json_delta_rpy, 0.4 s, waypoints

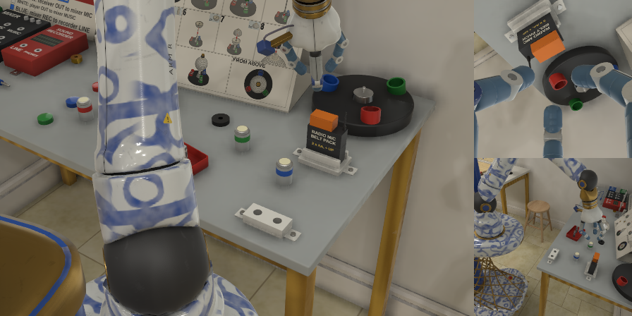R 599 -37 999, 35 -2 -94, 89 31 32, 38, tips 0 -26 146, 24 13 146, -23 13 146. Base. Camera -333 -242 1507, 75 29 -59, 35 -94 -1

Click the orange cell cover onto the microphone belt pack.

{"done": true}
